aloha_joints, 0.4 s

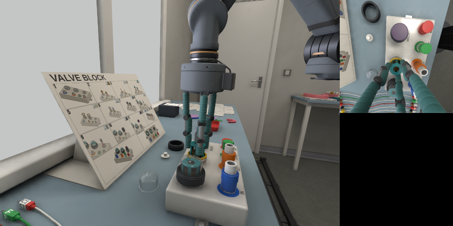R joints 13 -42 37 106 -11 43 -119, 536 137 96, -1 0 -100, -70 -72 1, 35. Torso joints 772. Camera 496 542 269, 27 -94 -22, -96 -28 3
[0.236, -0.725, 0.646, 1.853, -0.191, 0.753, -2.083, 0.28, 0.772]

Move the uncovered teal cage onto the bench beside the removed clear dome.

[0.211, -0.672, 0.579, 1.757, -0.247, 0.948, -2.165, 0.23, 0.772]
